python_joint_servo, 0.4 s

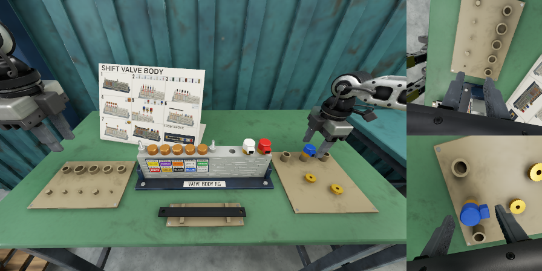R joints 106 69 -115 89 -84 79 -65, 449 -422 80, 0 0 -100, -99 12 0, 63. L joints 119 56 -110 102 -74 91 -54, 437 275 201, 1 0 -100, 99 -12 1, 30. Torso joints 439. Base. Head -8 40. Camera 124 -11 442, 76 -10 -64, -13 -99 0
right.servo_j([1.847, 1.198, -2.013, 1.549, -1.465, 1.386, -1.128])
right.gripper.move(0.063)
left.servo_j([2.082, 0.976, -1.917, 1.778, -1.287, 1.593, -0.940])
left.gripper.move(0.030)
torso.move(0.439)
base.move(0.000, 0.000, 0.000)
head.move(-0.135, 0.696)

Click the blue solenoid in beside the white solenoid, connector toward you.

right.servo_j([1.832, 1.185, -2.057, 1.542, -1.464, 1.325, -1.128])
